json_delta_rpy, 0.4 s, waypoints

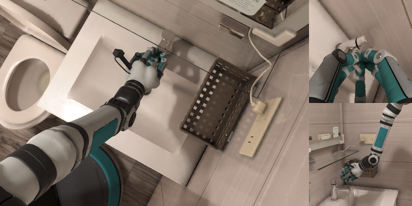R 648 422 967, 57 61 -55, 73 -68 0, 8, tips 0 -11 146, 11 -4 146, 8 11 146, -8 10 147, -11 -4 146. Camera 579 218 1780, 3 8 -100, 96 -28 1

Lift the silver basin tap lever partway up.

{"arm": {"position": {"x": 4.0, "y": 4.8, "z": 12.2}, "rotation": {"roll": -0.1, "pitch": 0.1, "yaw": 0.1}, "grip": 0.00, "thumb": {"thumb_x": 0.0, "thumb_y": 10.1, "thumb_z": -6.2}, "index": {"index_x": -16.2, "index_y": 5.9, "index_z": -10.4}, "middle": {"middle_x": -10.9, "middle_y": -14.4, "middle_z": -10.5}, "ring": {"ring_x": 12.1, "ring_y": -15.4, "ring_z": -11.6}, "little": {"little_x": 15.4, "little_y": 6.0, "little_z": -10.4}}}
